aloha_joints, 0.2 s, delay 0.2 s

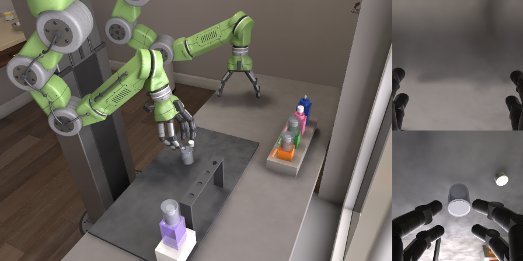R joints -19 -49 55 121 116 140 60, 348 -152 836, 34 -6 -94, 17 98 0, 37, tips 18 -26 146, 18 26 147, -18 26 147, -18 -26 147. L joints 12 -32 78 68 128 151 -61, 430 228 801, 3 -17 -99, 99 16 0, 126, tips 18 74 147, 18 -74 147, -18 -74 147, -18 74 147. Torso joints 606. Base. Camera 687 -863 1453, -31 74 -59, 94 34 -6
[0.209, -0.566, 1.365, 1.190, 2.240, 2.632, -1.059, 1.00, 0.018, 0.074, 0.147, 0.018, -0.074, 0.147, -0.018, -0.074, 0.147, -0.018, 0.074, 0.147, -0.324, -0.857, 0.959, 2.114, 2.028, 2.438, 1.048, 0.29, 0.018, -0.026, 0.146, 0.018, 0.026, 0.147, -0.018, 0.026, 0.147, -0.018, -0.026, 0.147, 0.606, 0.000, 0.000, 0.000]

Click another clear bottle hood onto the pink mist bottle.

[0.209, -0.566, 1.365, 1.190, 2.240, 2.632, -1.059, 1.00, 0.018, 0.074, 0.147, 0.018, -0.074, 0.147, -0.018, -0.074, 0.147, -0.018, 0.074, 0.147, -0.307, -0.814, 0.867, 2.123, 2.103, 2.358, 1.068, 0.29, 0.018, -0.026, 0.146, 0.018, 0.026, 0.146, -0.018, 0.026, 0.147, -0.018, -0.026, 0.147, 0.606, 0.000, 0.000, 0.000]
